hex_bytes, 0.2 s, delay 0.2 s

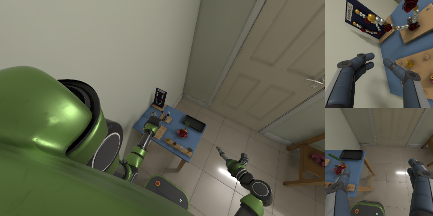R 393 749 192, 31 64 70, 91 0 -41, 126, tips 0 -75 146, 12 74 147, -12 74 147. L -66 891 531, -16 52 84, 26 84 -47, 20, tips 0 19 146, 12 -18 146, -12 -18 147. Base. Head 32 56. Camera 1024, 0 83 56, 100 0 0

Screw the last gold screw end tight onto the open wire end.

80080080080080080000080080080080080080080080080078683E8277CA61C4B7D79800800800800800800800800800800800800800800
